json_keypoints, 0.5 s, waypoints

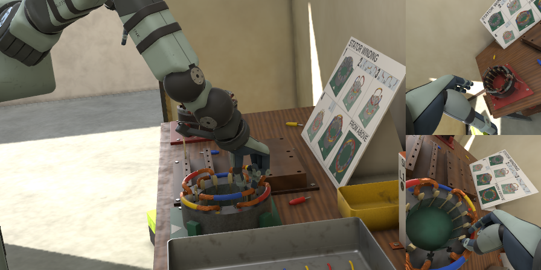R 403 -489 104, -5 -1 -100, 92 40 -5, 7, tips 12 25 104, 13 53 105, 5 36 62, -8 34 55. L 425 233 298, 1 0 -100, -100 0 -1, 81, tips 13 10 103, 18 -89 104, 3 -89 105, -11 -90 102. Base. Camera -48 -1507 574, 32 89 -31, 92 -37 -10
{"right": {"points": [408.2, -488.0, 223.6, 390.5, -494.5, 104.3, 414.9, -484.0, 103.1], "thumb": [12.4, 25.4, 104.4], "index": [12.8, 52.8, 105.1], "middle": [5.1, 36.4, 62.2], "ring": [-8.3, 33.7, 55.2]}, "left": {"points": [423.6, 233.1, 417.7, 374.3, 233.5, 297.3, 474.9, 233.4, 298.1], "thumb": [12.6, 10.3, 103.3], "index": [17.7, -89.0, 104.3], "middle": [3.3, -89.5, 105.3], "ring": [-10.5, -90.1, 102.1]}, "base": [0.0, 0.0, 0.000]}

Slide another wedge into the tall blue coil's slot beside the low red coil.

{"right": {"points": [408.8, -391.2, 270.9, 392.6, -400.4, 151.5, 415.3, -384.3, 150.4], "thumb": [12.5, 24.9, 104.6], "index": [12.5, 53.8, 105.1], "middle": [5.1, 36.3, 62.2], "ring": [-8.3, 33.7, 55.3]}, "left": {"points": [423.2, 233.9, 417.6, 373.9, 234.2, 297.2, 474.5, 234.1, 298.1]}}
